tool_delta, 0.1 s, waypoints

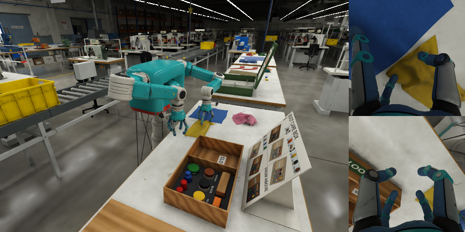R 15 495 845, 1 100 0, 44 0 90, 58, tips 0 -35 123, 36 0 123, 0 36 123, -36 0 123. L 222 592 1174, 1 100 0, 91 -1 -41, 58, tips 0 35 123, 91 0 113, 0 -35 123, -96 0 108. Base. Camera 616, 0 43 90, 100 1 0

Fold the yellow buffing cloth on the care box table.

R500500500500501499501t500500500i500500500m500500500r500500500 L501500505500501501501t500500500i503500497m500500500r501500500 B501500499
